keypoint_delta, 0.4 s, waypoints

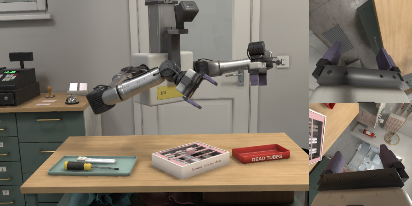R 181 236 1330, 71 45 -54, 59 -80 11, 94. L 517 278 1825, 3 98 -20, -62 -14 -78, 94. Base. Camera 496, -1 19 98, 100 3 0

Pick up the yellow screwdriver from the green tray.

R460504466502353404511448532 L500500500 B500500500
